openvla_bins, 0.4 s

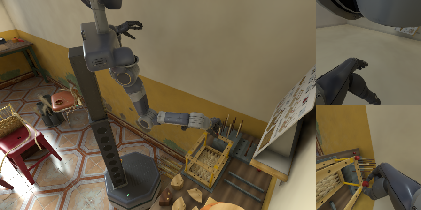R 322 159 989, 59 73 35, 32 -60 73, 7, tips 15 31 124, 16 59 125, 7 45 62, -10 42 56, -22 42 51. L -146 -511 1280, 86 14 48, -50 33 80, 96, tips 15 12 123, 21 -106 124, 4 -106 125, -13 -107 122, -28 -104 102. Base. Camera 980, -5 -79 -62

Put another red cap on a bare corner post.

106 177 71 128 128 128 0 127 123 129 127 132 129 128 128 129 128 129 128 128 128 128 128 128 128 128 128 128 255 128 128 128 128 128 128 128 128 128 128 128 128 128 128 128 128 128 128
